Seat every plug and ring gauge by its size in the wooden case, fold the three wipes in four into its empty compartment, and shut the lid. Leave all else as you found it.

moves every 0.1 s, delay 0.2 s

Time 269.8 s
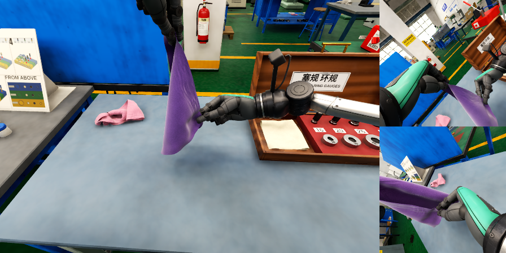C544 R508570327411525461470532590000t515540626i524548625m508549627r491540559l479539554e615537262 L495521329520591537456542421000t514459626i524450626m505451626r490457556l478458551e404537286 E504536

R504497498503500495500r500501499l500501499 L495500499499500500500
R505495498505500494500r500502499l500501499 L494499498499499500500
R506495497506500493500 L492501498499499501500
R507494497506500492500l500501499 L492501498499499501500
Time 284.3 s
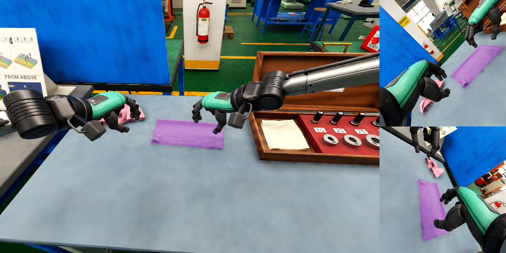C544 R514588340486598515422480560052t515513624i524580625m506580625r490541566l479539559e597504273 L459579334516594531459534415029t515475625i524431625m506431625r490460566l479461559e376541244 E504536

R486510509497486495500
R484511509497485495500
R485510510498484496500
R486510510498485496500
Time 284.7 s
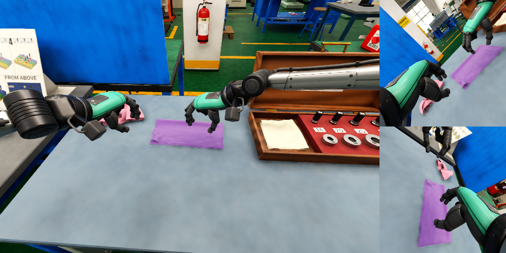C544 R509592344490599508411488545052t515513624i524580625m506580625r490541566l479539559e595520278 L459579334516594531459534415029t515475625i524431625m506431625r490460566l479461559e375542244 E504536

R486510510498486495500
R486510509498486495500
R488508507498488496500
R492505505499492498500
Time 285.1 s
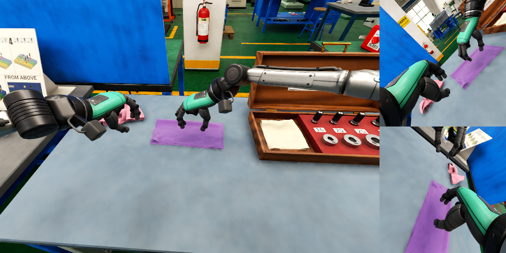C544 R503597348496600503403496524052t515513624i524580625m506580625r490541566l479539559e585529285 L459579334516594530459534415029t515475625i524431625m506431625r490460566l479461559e375542244 E504536

R496502503500496499500
hold
hold
R500500500
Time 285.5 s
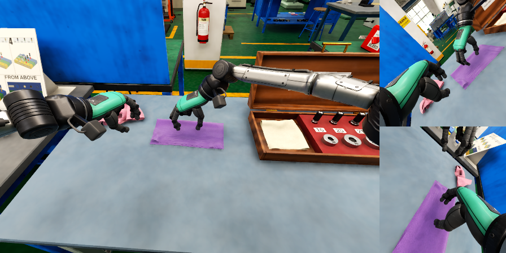C544 R500599350500600500401500511052t515513624i524580625m506580625r490541566l479539559e577534288 L459579334516594530459534415029t515475625i524431625m506431625r490460566l479461559e376542244 E504536

hold
R500501500
R500502499
R500504499
R500506500
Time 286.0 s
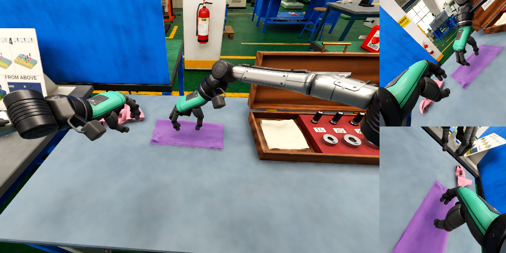C544 R499600350500600500401500511052t515513624i524580625m506580625r490541566l479539559e576534288 L459579334516594530459534415029t515475625i524431625m506431625r490460566l479461559e375541244 E504536

R500508501
R500510500e498503501
R500510500e497502501
R500509500
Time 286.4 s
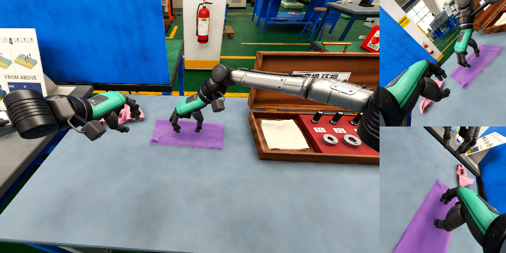C544 R499603350500600500401500511052t515513624i524580625m506580625r490541566l479539559e576535289 L459579334516594530459534415029t515475625i524431625m506431625r490460566l479461559e375541244 E504536

R500508500499500500500
R500506499
R500503500
hold
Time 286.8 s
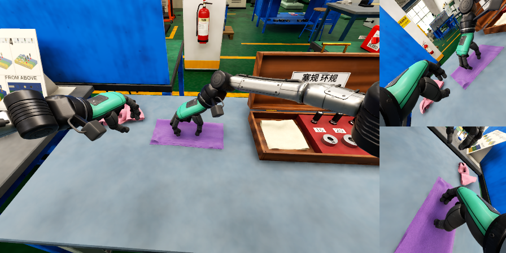C544 R499607350500600500401500511052t515513624i524580625m506580625r490541566l479539559e575537289 L459579334516594531459534415029t515475625i524431625m506431625r490460566l479461559e375542244 E504536

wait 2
Rt500506500i500495500m500496500
hold
Rt500506500i500495500m500496500
Rt500505500i500496500m500496500
Ri500496500m500496500
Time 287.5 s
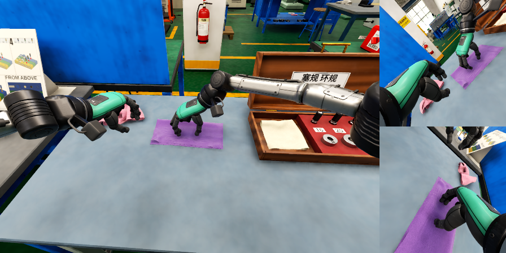C544 R499607351500600500401500511047t515515624i524577625m506577625r490541566l479539559e574537289 L459579334516594531459534415029t515475625i524431625m506431625r490460566l479461559e375542244 E504536

Rt500504500i500496500m500496500
Rt500505500i500496500m500496500
Ri500496500m500496500
Rt500505500i500496500m500496500
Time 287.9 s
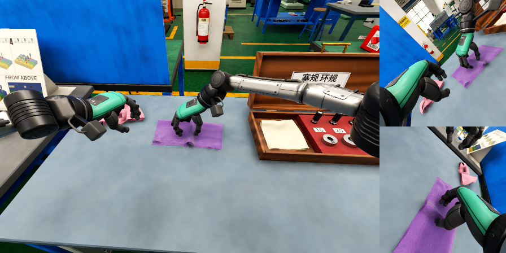C544 R499607351500600500401500511039t515518624i524572625m506572625r490541566l479539559e574537289 L459579334516594531459534416029t515475625i524431625m506431625r490460566l479461559e375542244 E504536

Rt501505500i500496501m500496501
Rt501505500i500496501m500496501
Rt500506500i500495500m500495500
Rt500505500i500493500m500494500
